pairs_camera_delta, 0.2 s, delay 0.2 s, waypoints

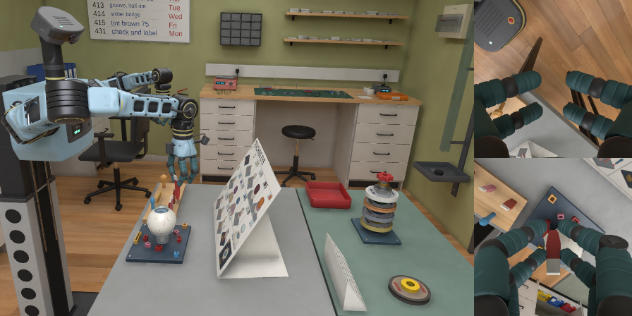R -167 64 1116, -6 94 35, 62 31 -72, 10, tips 19 -14 131, 19 13 131, -19 15 131, -19 -14 131. L -324 -141 1625, -3 94 35, 66 -24 71, 20, tips 19 18 109, 19 -18 109, -19 -18 109, -19 18 109. Base. Camera 638, 3 -94 -34

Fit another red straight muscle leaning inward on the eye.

R: position x=+16 y=+78 z=-46 rotation rx=-2.9 ry=+35.8 rz=+13.4 grip=+1 thumb thumb_x=+0 thumb_y=+0 thumb_z=+0 index index_x=+0 index_y=+0 index_z=+0 middle middle_x=+0 middle_y=-8 middle_z=-2 ring ring_x=+0 ring_y=+8 ring_z=-3 | L: position x=+0 y=+0 z=+0 rotation rx=+0.0 ry=+0.3 rz=+0.0 grip=+1 thumb thumb_x=+0 thumb_y=-1 thumb_z=+0 index index_x=+0 index_y=+0 index_z=+0 middle middle_x=+0 middle_y=+0 middle_z=+0 ring ring_x=+0 ring_y=-1 ring_z=+0 | base forward=+0 left=+0 turn_left=+0.0
